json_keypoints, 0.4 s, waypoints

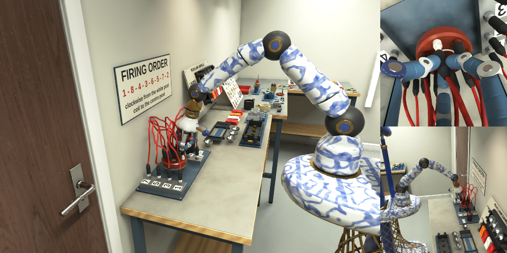R 639 1 141, 26 6 -96, 74 63 24, 10, tips 0 -13 145, 11 5 145, -12 7 145. Base. Camera 271 894 623, 32 -87 -37, -94 -34 -3
{"arm": {"points": [607.6, -6.8, 256.8, 627.6, -8.5, 137.5, 650.0, 10.5, 144.9], "thumb": [0.0, -13.3, 144.8], "index": [10.9, 5.4, 144.8], "middle": [-11.9, 7.3, 145.3]}, "base": [0.0, 0.0, 0.000]}

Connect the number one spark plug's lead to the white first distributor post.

{"arm": {"points": [613.3, -7.9, 244.0, 619.7, -17.4, 122.5, 653.6, 11.1, 130.3], "thumb": [0.0, 12.4, 127.9], "index": [-22.4, -13.0, 115.8], "middle": [21.1, -11.8, 115.4]}, "base": [0.0, 0.1, 0.001]}
